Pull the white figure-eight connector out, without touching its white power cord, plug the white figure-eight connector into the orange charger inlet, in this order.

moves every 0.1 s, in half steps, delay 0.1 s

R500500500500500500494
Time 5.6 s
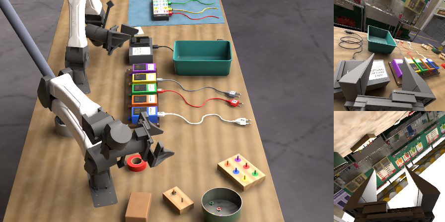C535 R499754566587518545463463586075 L463752736590518461463489408075

R499500516497500505500
R496496542491502515494
R491496576484504527500
R484496603482506541494
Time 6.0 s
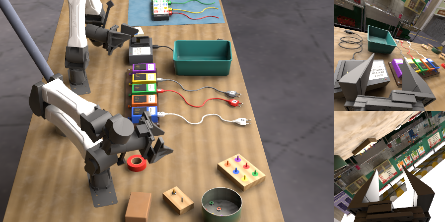C535 R499755570587526543466467588063 L463752736590518461463489408075

R477496626488506551500
R482492629482508549493
R494500623476512546500
R493512625474510546494
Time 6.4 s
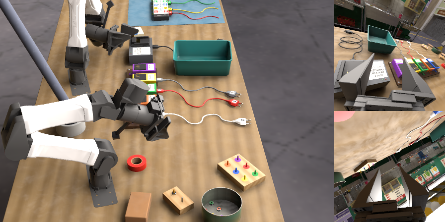C535 R496756592575556535478472593050 L463752736590518461463489408075

R487518628475508544500
R487516626475508544494
R487526628472508547500
R487532626472508547500
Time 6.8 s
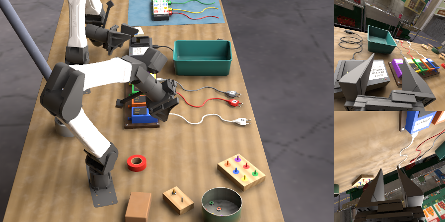C535 R494758615555581521488483598038 L463752736590518461463489408075

R486540611475506544500
R487544593478506538500
R489542565482506529500
R493534544488504518500
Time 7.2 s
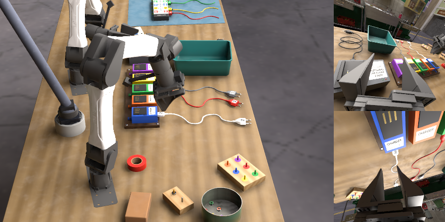C535 R492765633530595505494496600038 L463752736590518461463489408075

R495520525
R498508520500502502500
hold
R505502515
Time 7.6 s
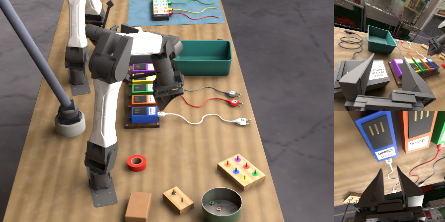C535 R491768636523597501495500600038 L463752736590518461463489408075

hold
hold
hold
hold
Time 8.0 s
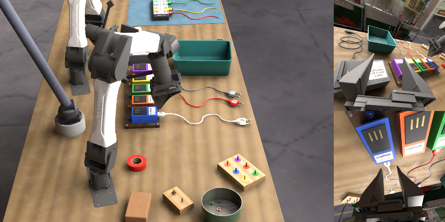C535 R490768637523597501495500600038 L463752736590518461463489408075

R507504507
R510516502495500495500
R513532496491496494500
R511544494489494494500
R509550494487492493500
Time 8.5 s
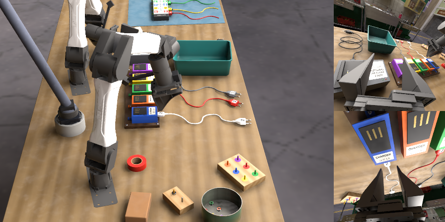C535 R492771637525597499494503600038 L463752736590518461463489408075

R504548493487494493500
R499542496489494496500
R497530495
R498520498
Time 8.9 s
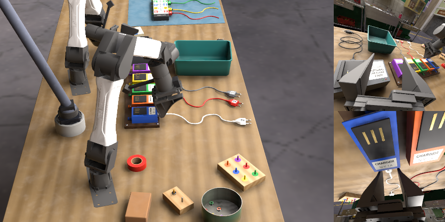C535 R492777636528596495491508599038 L463752736590518461463489408075

R498514498
hold
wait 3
R503510495498500500495
R506508491500502500488
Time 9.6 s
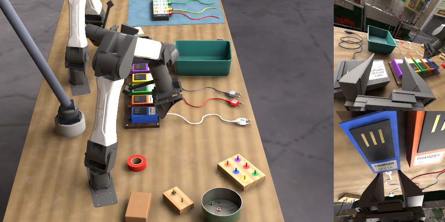C535 R492778636528596495491508599038 L463752736590518461463489408075

R504506493
R505502495
hold
R505498497500500498474
